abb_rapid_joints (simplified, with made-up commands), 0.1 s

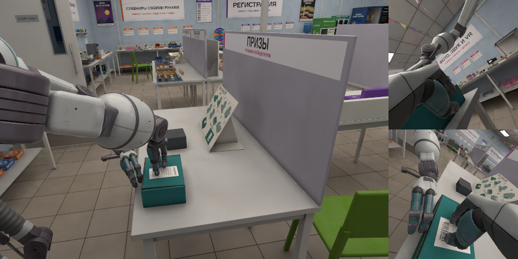R joints 113 36 -117 99 -77 29 154, 674 -12 882, 2 -1 -100, 21 98 -1, 30, tips 26 31 154, 30 81 155, 6 82 154. L joints 61 50 -81 104 20 22 30, 572 -13 830, 27 -74 -62, -22 58 -79, 18, tips 22 -38 153, 29 -77 155, 5 -77 155. Torso joints 494. Base. Camera 690 -870 1400, 14 91 -39, 99 -17 -3
T_ROB_R: MoveAbsJ [113.2,35.9,-117.2,99.4,-77.1,29.1,154.2], v10, fine, tool0;
T_ROB_R: g_MoveTo 30.2;
T_ROB_R: Set_thumb [26.1,31.1,154.0];
T_ROB_R: Set_index [29.8,81.3,154.6];
T_ROB_R: Set_middle [6.1,82.0,154.3];
T_ROB_L: MoveAbsJ [61.3,50.3,-81.2,104.1,19.6,22.0,29.7], v10, fine, tool0;
T_ROB_L: g_MoveTo 18.2;
T_ROB_L: Set_thumb [21.9,-38.4,153.0];
T_ROB_L: Set_index [29.5,-76.7,154.9];
T_ROB_L: Set_middle [5.4,-77.3,154.5];
Set_torso [493.7];
Set_base [0.0,0.0,0.0];

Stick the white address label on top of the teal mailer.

T_ROB_R: MoveAbsJ [110.2,34.8,-113.8,93.4,-72.6,31.4,147.3], v300, fine, tool0;
T_ROB_R: g_MoveTo 28.0;
T_ROB_R: Set_thumb [24.8,34.4,153.2];
T_ROB_R: Set_index [29.6,82.9,155.1];
T_ROB_R: Set_middle [6.2,82.1,154.3];
T_ROB_L: MoveAbsJ [61.5,50.2,-81.2,104.0,19.5,22.1,29.8], v20, fine, tool0;
T_ROB_L: g_MoveTo 18.1;
T_ROB_L: Set_thumb [21.8,-37.7,153.1];
T_ROB_L: Set_index [29.4,-76.0,154.1];
T_ROB_L: Set_middle [5.3,-77.4,154.6];
Set_base [0.2,0.0,0.0];
